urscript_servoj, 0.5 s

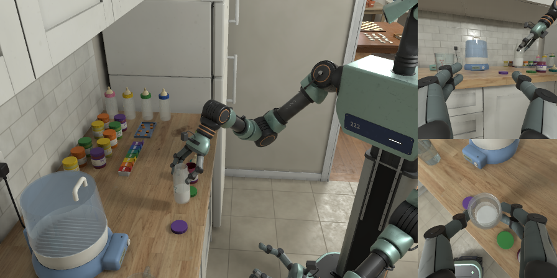R joints 27 29 104 29 -89 98, 641 -365 1047, 65 3 -76, -1 -100 -4, 48, tips 0 -36 145, 12 29 146, -12 29 146. L joints 24 -6 48 116 -64 -34, 642 -5 956, 51 -80 32, -83 -55 -5, 89, tips 0 54 145, 12 -53 147, -12 -53 147. Torso joints 735. Camera 1188 428 1753, -55 -66 -51, -77 64 0
servoj([0.4758, 0.4994, 1.8105, 0.5090, -1.5458, 1.7143]) # right
rq_move(159) # right
set_thumb([0.000, -0.036, 0.145]) # right
set_index([0.012, 0.029, 0.146]) # right
set_middle([-0.012, 0.029, 0.146]) # right
servoj([0.4243, -0.0992, 0.8416, 2.0303, -1.1135, -0.5989]) # left
rq_move(75) # left
set_thumb([0.000, 0.054, 0.145]) # left
set_index([0.012, -0.053, 0.147]) # left
set_middle([-0.012, -0.053, 0.147]) # left
set_torso([0.735])

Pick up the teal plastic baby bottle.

servoj([0.5288, 0.1245, 1.7659, 0.4008, -1.5963, 1.3658]) # right
rq_move(189) # right
set_thumb([0.000, -0.012, 0.139]) # right
set_index([0.012, 0.010, 0.141]) # right
set_middle([-0.012, 0.009, 0.141]) # right
servoj([0.4230, -0.0992, 0.8436, 2.0297, -1.1134, -0.5982]) # left
rq_move(74) # left
set_thumb([0.000, 0.054, 0.146]) # left
